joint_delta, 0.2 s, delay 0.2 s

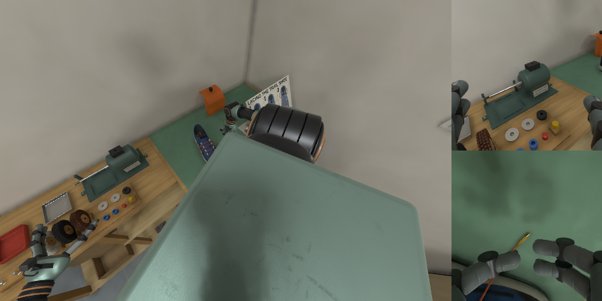R joints -4 49 60 59 -65 158, 348 -610 865, 5 4 -100, -100 7 -5, 12, tips 0 -15 129, 12 14 131, -12 14 130. L joints 5 12 87 86 -53 -1, 589 133 1075, 62 -76 -19, -79 -58 -20, 126, tips 0 75 145, 12 -74 147, -12 -74 147. Torso joints 901. Base. Head -62 57. Camera 85 -63 1649, 25 -48 -84, -89 -46 0

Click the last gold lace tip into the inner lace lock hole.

R504499496499499497518t500486512i500514512m500515512 L500500501500500500500 B500500500 E501500
